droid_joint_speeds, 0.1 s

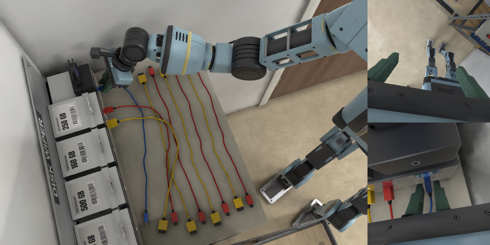R joints 30 29 40 63 20 -66 -26, 456 -705 43, 54 -23 -81, -38 -92 1, 20. L joints 111 50 -74 129 114 -104 83, 292 199 385, 0 0 -100, 0 -100 0, 110. Torso joints 519. Camera 599 -167 1030, -23 -27 -93, -75 66 0

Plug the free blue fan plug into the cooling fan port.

[-0.03, 0.00, 0.01, 0.11, 0.00, -0.09, 0.03, 0.82, 0.00, 0.00, 0.00, 0.00, 0.00, 0.00, 0.00, 0.00, 0.000]
